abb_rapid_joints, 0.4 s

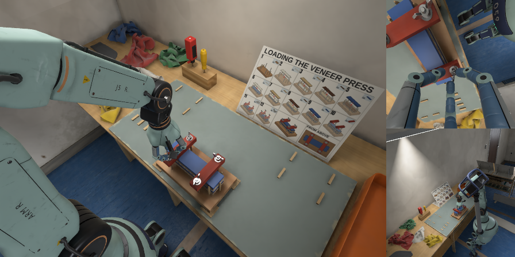R joints -9 -5 135 -2 42 -113, 282 43 172, 0 -1 -100, -55 84 0, 24, tips 0 -20 147, 17 10 147, -17 10 146. Torso joints 262. Base. Camera 91 -270 741, 43 43 -79, 64 -76 -7
MoveAbsJ [-8.8,-5.4,135.4,-2.4,41.6,-112.6], vmax, fine, tool0;
g_MoveTo 23.8;
Set_thumb [0.0,-20.4,147.1];
Set_index [17.1,10.1,146.8];
Set_middle [-17.1,9.5,146.2];
Set_torso [261.5];
Set_base [0.0,0.0,0.0];

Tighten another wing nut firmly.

MoveAbsJ [-10.1,-4.6,134.9,-2.8,41.3,-160.8], vmax, fine, tool0;
g_MoveTo 24.1;
Set_index [17.5,10.7,146.8];
Set_middle [-16.9,9.7,146.1];
Set_base [-0.1,-0.1,0.0];
